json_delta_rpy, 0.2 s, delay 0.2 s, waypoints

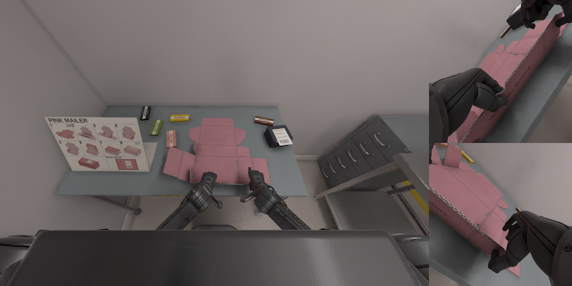R 366 -173 52, 21 0 -98, 98 0 21, 29, tips 13 11 91, 13 67 91, 5 37 62, -8 34 56, -18 33 50. L 353 10 49, 15 0 -99, -94 32 -14, 0, tips 14 -32 104, 17 -43 106, 4 -40 104, -10 -38 102, -24 -40 92. Base. Head 0 56. Camera 121 -1 736, 56 0 -83, 0 -100 0

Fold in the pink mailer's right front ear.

{"right": {"position": {"x": 40.0, "y": 10.0, "z": 10.0}, "rotation": {"roll": -0.2, "pitch": 0.1, "yaw": 0.3}, "grip": 0.35, "thumb": {"thumb_x": 0.0, "thumb_y": 0.6, "thumb_z": -0.4}, "index": {"index_x": 0.1, "index_y": -0.3, "index_z": -0.1}, "middle": {"middle_x": 0.0, "middle_y": 0.0, "middle_z": 0.1}, "ring": {"ring_x": 0.0, "ring_y": 0.0, "ring_z": 0.1}, "little": {"little_x": 0.3, "little_y": 0.0, "little_z": 0.3}}, "left": {"position": {"x": 1.7, "y": 0.1, "z": -2.8}, "rotation": {"roll": 0.1, "pitch": 1.2, "yaw": -0.3}, "thumb": {"thumb_x": 2.0, "thumb_y": -25.5, "thumb_z": -13.0}, "index": {"index_x": -1.2, "index_y": 18.9, "index_z": -9.5}, "middle": {"middle_x": -0.5, "middle_y": 3.4, "middle_z": -2.0}, "little": {"little_x": 0.1, "little_y": 0.0, "little_z": 0.0}}, "base": {"forward": 0.1, "left": 0.7, "turn_left": 0.0}, "head": {"pan": 0.4, "tilt": -0.2}}
